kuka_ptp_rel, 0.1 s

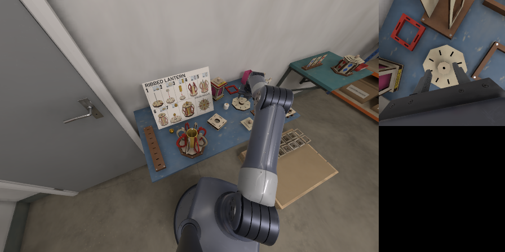R joints -4 71 36 -1 53 3, 782 46 69, 34 1 -94, 2 -100 0, 55. Torso joints 503. Base. Camera 9 178 717, 52 19 -83, 35 -94 0

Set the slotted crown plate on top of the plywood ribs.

PTP_REL {A1 0.05, A2 0.23, A3 0.16, A4 0.02, A5 -0.38, A6 -0.05}
